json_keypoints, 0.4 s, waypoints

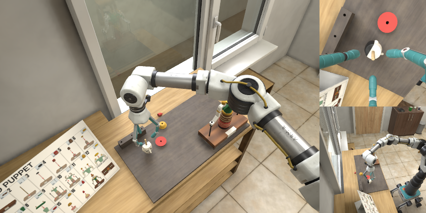R 692 -98 146, 0 0 -100, -100 9 0, 55, tips 0 -33 199, 30 18 200, -29 17 199. Base. Camera 232 157 950, 51 -40 -76, -68 -73 -7
{"arm": {"points": [691.6, -98.0, 265.7, 729.3, -101.4, 145.7, 654.4, -94.4, 145.6], "thumb": [0.0, -33.5, 199.4], "index": [29.6, 17.6, 199.9], "middle": [-29.4, 17.3, 199.1]}, "base": [0.0, 0.0, 0.000]}

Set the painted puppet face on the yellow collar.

{"arm": {"points": [690.7, -97.9, 188.6, 726.2, -101.0, 68.5, 654.6, -94.3, 68.7], "thumb": [0.0, -32.3, 199.4], "index": [28.1, 16.2, 199.6], "middle": [-28.2, 16.1, 199.1]}}
